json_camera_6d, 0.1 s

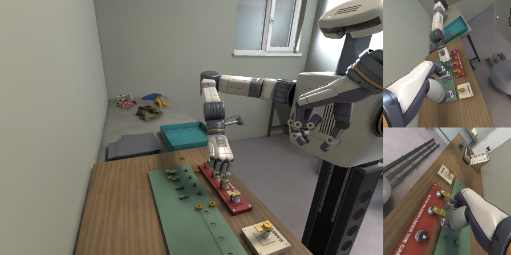R 96 163 669, -13 93 34, 27 36 -89, 15, tips 15 26 124, 15 69 126, 6 43 72, -10 40 66, -22 40 57. L 250 28 400, -1 94 34, 54 29 -79, 25, tips 15 -27 124, 24 -67 125, 6 -67 125, -10 -40 66, -21 -39 59. Base. Camera 457, 0 -94 -35
{"right": {"position": [0.096, 0.163, 0.669], "rotation": [0.955, 0.023, 0.296, 0.269, 0.358, -0.894], "gripper": 0.015, "thumb": [0.015, 0.026, 0.124], "index": [0.015, 0.069, 0.126], "middle": [0.006, 0.043, 0.072], "ring": [-0.010, 0.040, 0.066], "little": [-0.022, 0.040, 0.057]}, "left": {"position": [0.250, 0.028, 0.400], "rotation": [0.839, -0.182, 0.513, 0.545, 0.291, -0.786], "gripper": 0.025, "thumb": [0.015, -0.027, 0.124], "index": [0.024, -0.067, 0.125], "middle": [0.006, -0.067, 0.125], "ring": [-0.010, -0.040, 0.066], "little": [-0.021, -0.039, 0.059]}, "base": [0.000, 0.000, 0.000]}

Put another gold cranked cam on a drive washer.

{"right": {"position": [0.066, 0.145, 0.678], "rotation": [0.953, 0.012, 0.301, 0.277, 0.357, -0.892], "gripper": 0.016, "thumb": [0.015, 0.025, 0.124], "index": [0.015, 0.068, 0.126], "middle": [0.006, 0.044, 0.074], "ring": [-0.010, 0.040, 0.066], "little": [-0.021, 0.040, 0.059]}, "left": {"position": [0.250, 0.028, 0.400], "rotation": [0.839, -0.182, 0.513, 0.545, 0.291, -0.786], "gripper": 0.025, "thumb": [0.015, -0.027, 0.124], "index": [0.024, -0.067, 0.125], "middle": [0.006, -0.067, 0.125], "ring": [-0.010, -0.041, 0.065], "little": [-0.021, -0.039, 0.059]}, "base": [0.000, 0.000, 0.000]}
